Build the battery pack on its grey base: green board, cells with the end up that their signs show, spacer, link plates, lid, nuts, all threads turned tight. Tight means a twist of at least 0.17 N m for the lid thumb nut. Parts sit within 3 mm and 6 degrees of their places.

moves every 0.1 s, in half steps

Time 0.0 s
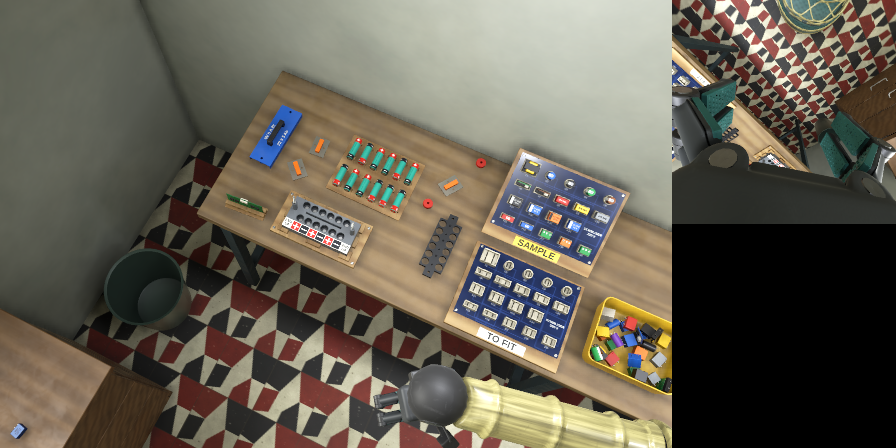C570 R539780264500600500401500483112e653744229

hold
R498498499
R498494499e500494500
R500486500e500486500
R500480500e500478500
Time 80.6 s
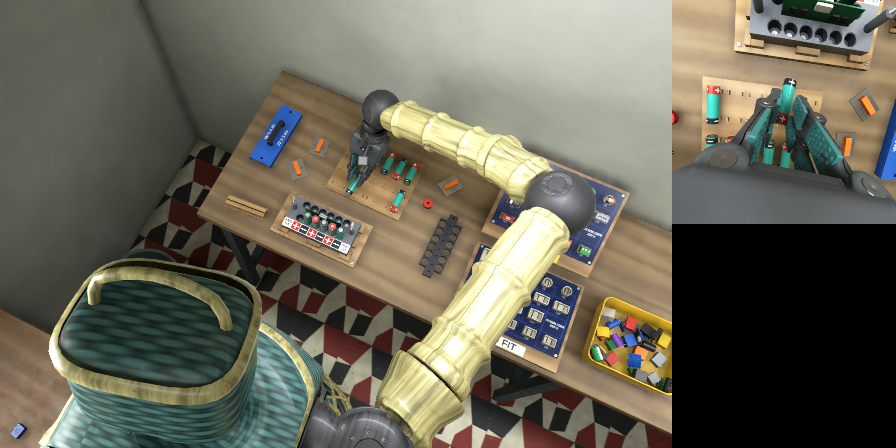C570 R517844409484596478419500559017e598734343

R455456468525518479500
R452456466525516479500
R448458465525516479500
R444458463524516478500
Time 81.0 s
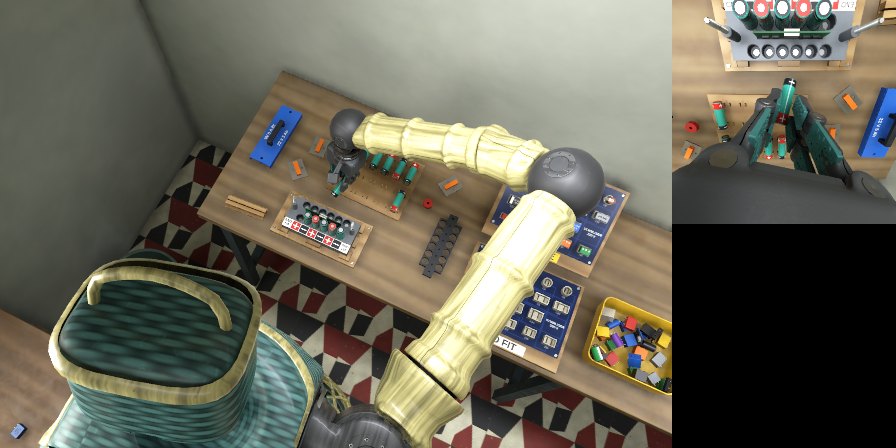C570 R507835401498600499427499569017e594716345

R444460465522518477500
R444464465523518475500
R442468464523516475500
R441474466521516474500
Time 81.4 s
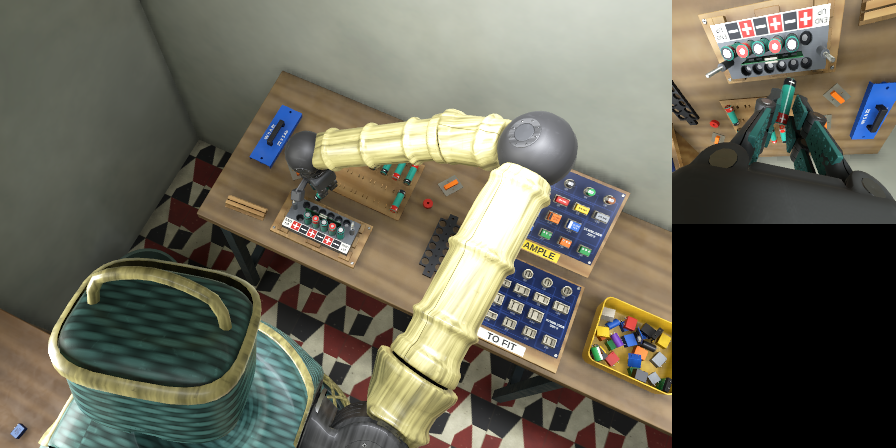C570 R494827393517597515436499577017e579701352

R443478467519518474500e396468544
R445486468519518474500
R448492469519516474500
R453500474518516471500
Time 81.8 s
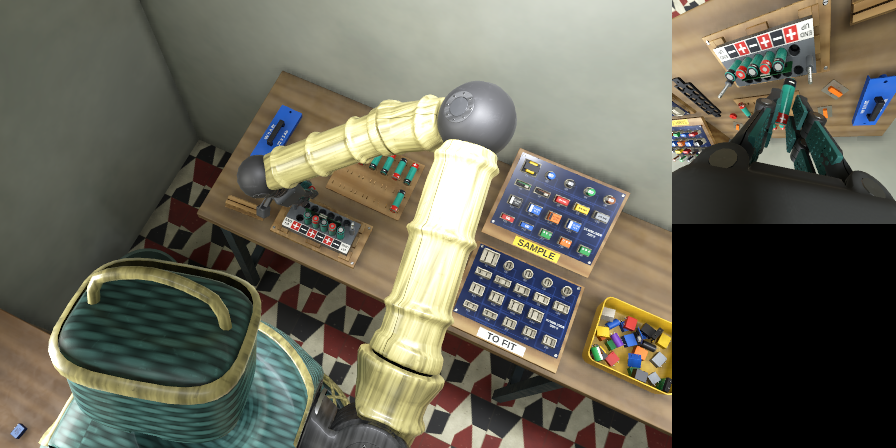C570 R483825387538589525446499584017e555695361

R458510476516516470500
R465520479516516470500
R471530482516518470500
R479542488514518469500e401566529
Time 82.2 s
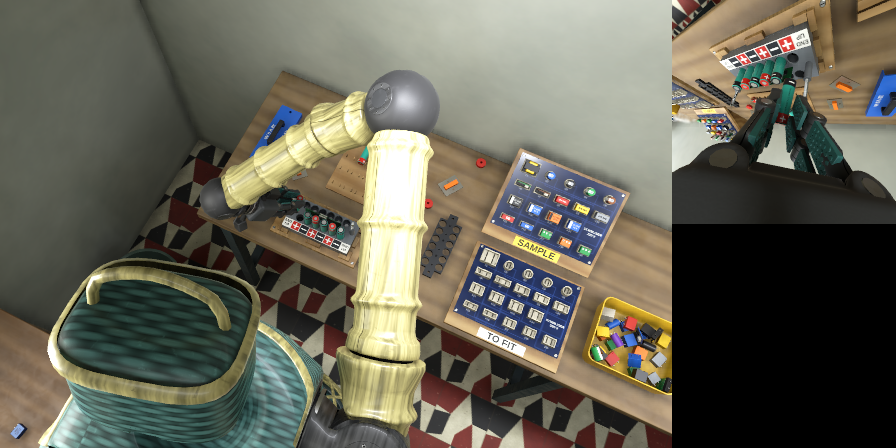C570 R476830383560575528458500591017e528699369

R485552493514516471500e430598527
R495554497512512475500e444590520
R500546500507510479500
R500528500503506488500
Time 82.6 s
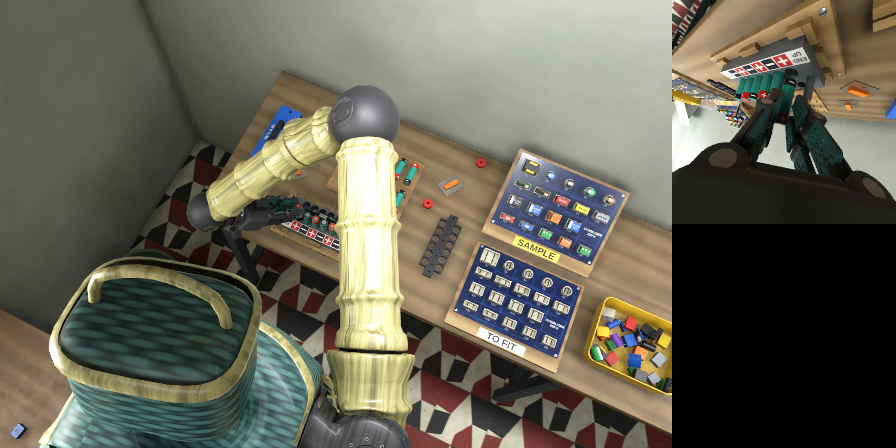C570 R475841382575561527467500594017e515716373

R498512499502502496500
hold
hold
hold
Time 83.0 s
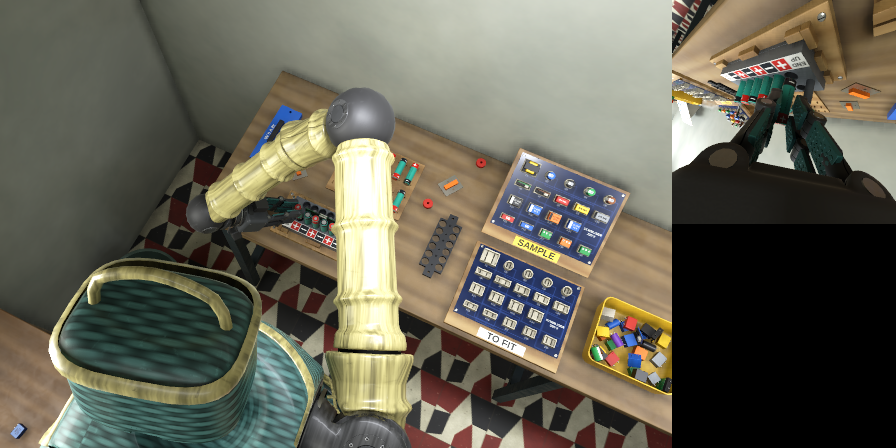C570 R475841382575560527467500594017e513718373

hold
R502506501
R504514500498500499500
R503520499
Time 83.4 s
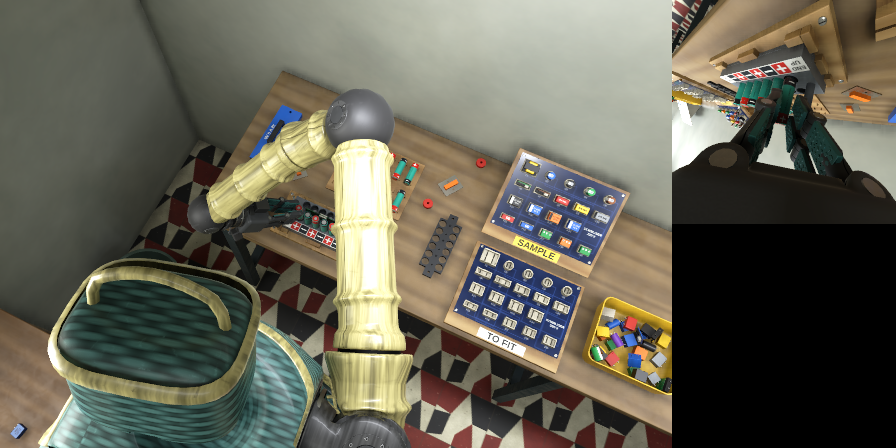C570 R475843382575560526467501594017e513719373

R500520500
R497524501e512538503
R500526500e527554504
R502518501e523540502
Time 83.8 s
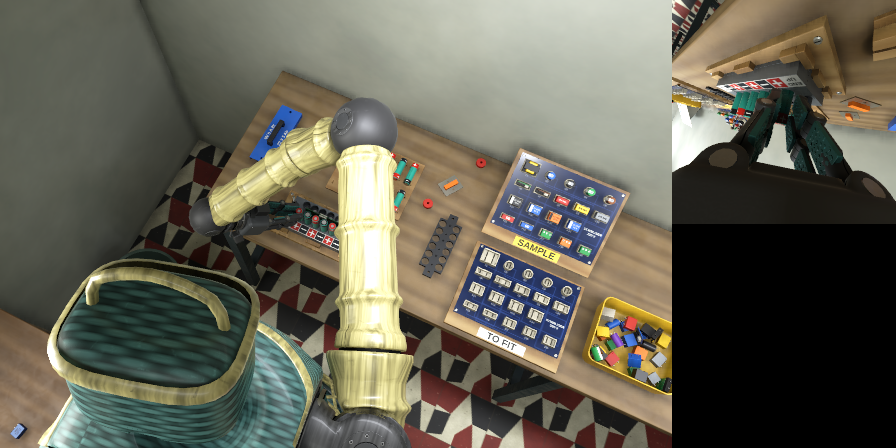C570 R475848382575560526467501594017e515727374

hold
R498502499
hold
hold
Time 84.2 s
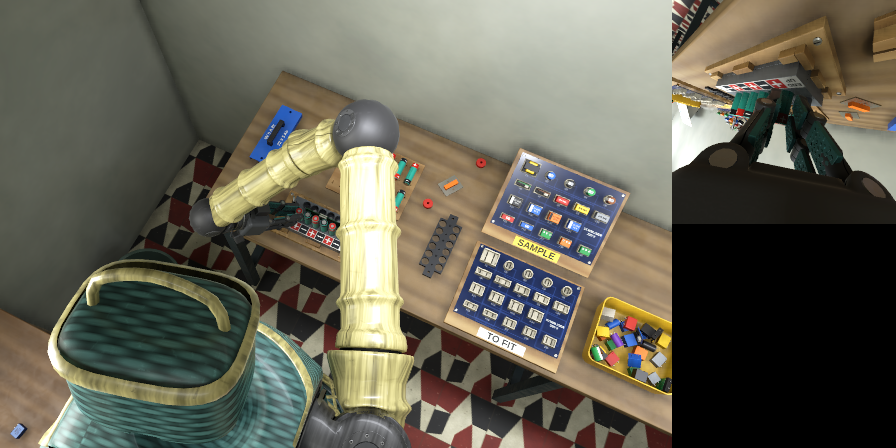C570 R475848383576560526467501594017e516728374

hold
hold
R500502500500500500510
R500502500500500500505
